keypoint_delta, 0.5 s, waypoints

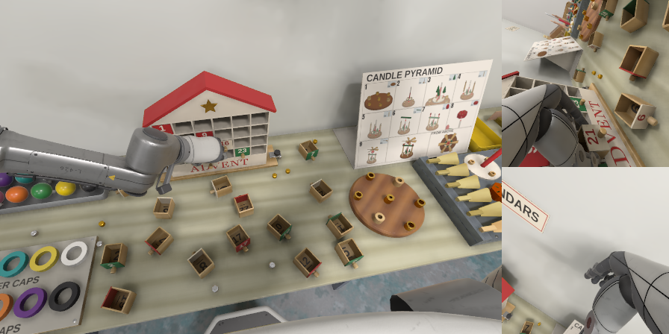R 224 78 500, 0 100 0, -18 0 98, 104, tips 9 -10 133, 25 112 135, 7 113 135, -11 113 131. L -119 555 447, -11 83 54, -98 1 -21, 26, tips 14 -21 134, 17 -76 135, 7 -48 67, -11 -46 60. Base. Camera 658, 0 80 60, 100 0 0

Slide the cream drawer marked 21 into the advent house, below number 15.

R500500500 L500500500496500499504500501t500503500i500496500m500500500r500501500 B500500500
